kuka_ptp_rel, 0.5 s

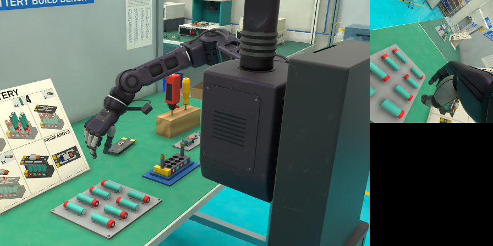R joints 99 32 -113 100 113 -34 -44, 482 10 132, 17 3 -99, -8 100 2, 15, tips 13 19 104, 13 57 105, 5 37 62, -9 33 56, -18 33 50. Torso joints 650. Base. Camera -317 674 605, 58 -74 -35, -78 -62 3

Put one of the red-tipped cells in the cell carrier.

PTP_REL {A1 -7.76, A2 0.27, A3 1.20, A4 -9.97, A5 4.91, A6 -2.06, A7 -14.55}
GRIP(16.4)
SET_thumb({thumb_x 0.2, thumb_y 2.1, thumb_z -0.5})
SET_index({index_x 0.0, index_y -1.6, index_z -0.4})
SET_ring({ring_x 0.0, ring_y 1.0, ring_z 0.1})
SET_torso({t1 -7.4})
